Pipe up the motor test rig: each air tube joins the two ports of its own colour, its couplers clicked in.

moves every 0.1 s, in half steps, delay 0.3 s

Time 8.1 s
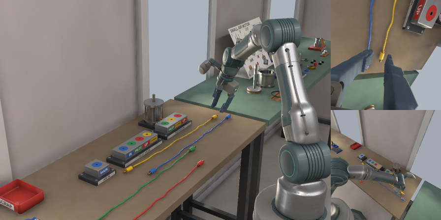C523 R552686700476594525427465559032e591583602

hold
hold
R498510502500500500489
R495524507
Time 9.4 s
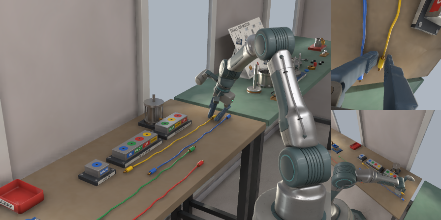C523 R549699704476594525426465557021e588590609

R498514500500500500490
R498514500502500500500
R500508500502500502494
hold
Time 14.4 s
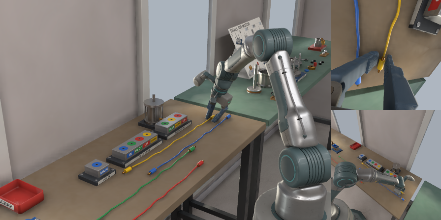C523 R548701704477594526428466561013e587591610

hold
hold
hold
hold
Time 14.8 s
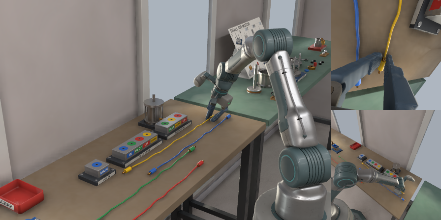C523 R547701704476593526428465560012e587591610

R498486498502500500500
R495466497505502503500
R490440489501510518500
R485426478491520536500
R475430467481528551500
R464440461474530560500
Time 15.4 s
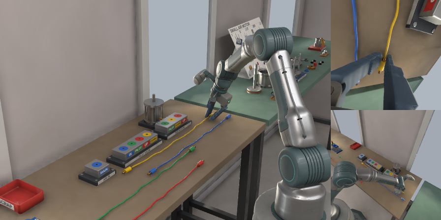C523 R546695703473592528432461562012e588588606

R458452457473530564500
R456456458471530565500
R455462456471530565500
R455464456471530565500
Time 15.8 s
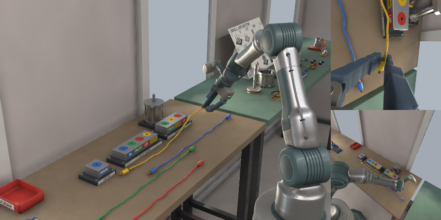C523 R540683696445580523464452580012e594584601

R451468456473532564500
R450470459473534564500
R448474459475536564500
R444476461476540562500
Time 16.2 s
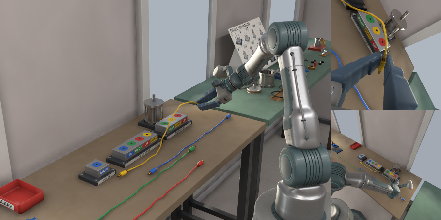C523 R530677688420555525503462593012e596582599

R439482466482542557500
R436488473485542549500
R438498489491536538500
R440502502496526527500
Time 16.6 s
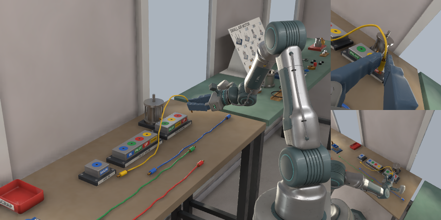C523 R519673680412524542540487591012e592582598

R453504511500512514500
R467500513503502506500
R487496508
hold
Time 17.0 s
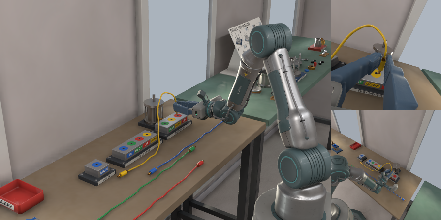C523 R507674680419510557557501582012e581586600

hold
hold
hold
hold
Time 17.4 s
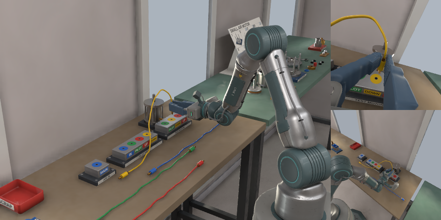C523 R505674681418509557557500582012e580587601

hold
hold
R499508496500500502500
R497520494
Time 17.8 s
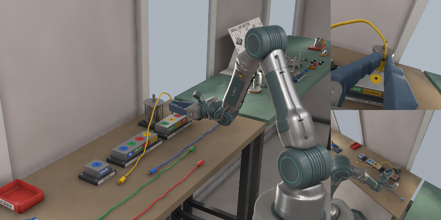C523 R505674681418509557557500582012e580587601

R497526494
R499520496
R501518496
R502518498
R500522498
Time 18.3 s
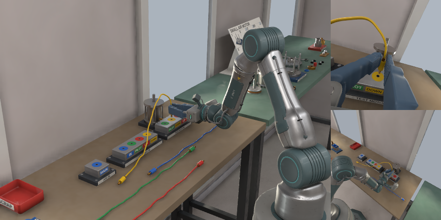C523 R504678681418508557557500582012e578590604

R498528500498500498500
R496536501495500495500
R494536503
R494538503
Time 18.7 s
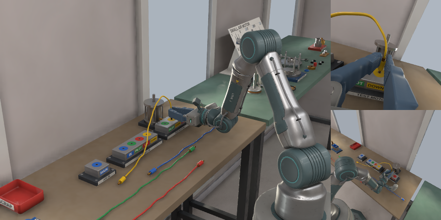C523 R504681680418507557557500582012e576592607

R496534501
R500522498497500494500
R501512496499500496500
R503504495
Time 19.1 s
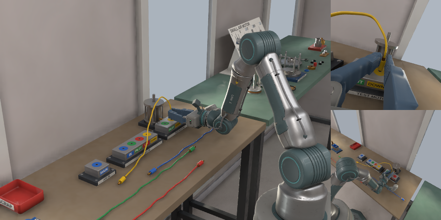C523 R504682681418507556557501582012e576593608

R503498495500500498500
hold
hold
R502508498497500496500
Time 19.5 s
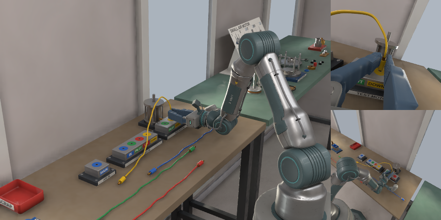C523 R504682681418507557557500582012e576592608

R500520498
R494534503495500495500
R491546505495500493500
R491548505
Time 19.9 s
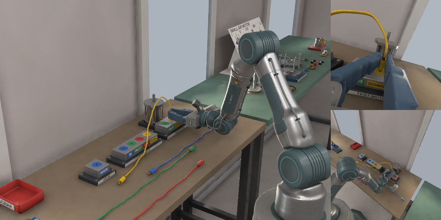C523 R504682681418507557557500582012e576593608

R492542503
R500524498497500494500
R505510495499500496500
R505502495500500498500
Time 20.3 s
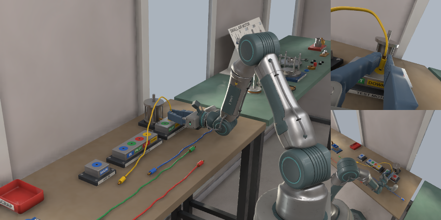C523 R504684681418508557557501582012e575594609

R505494495
hold
hold
R503508495
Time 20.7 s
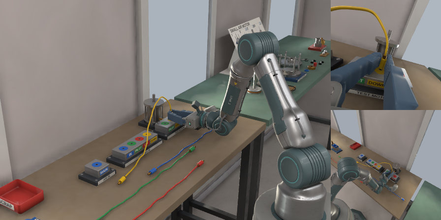C523 R504684681418508557557501582012e576593608

R500522498497500496500
R494538503495500493500
R489552506
R489554508
R491550505
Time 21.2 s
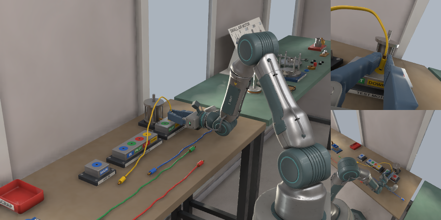C523 R504684681418507557557501582012e575594609

R500528498497502494500
R507510493499502496500
R509500493
R509494493500500498500
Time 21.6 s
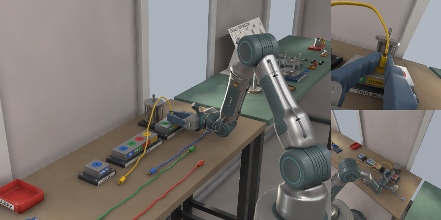C523 R503685681418507556557501582012e574595610

R509492493
hold
hold
R503494495500500500500
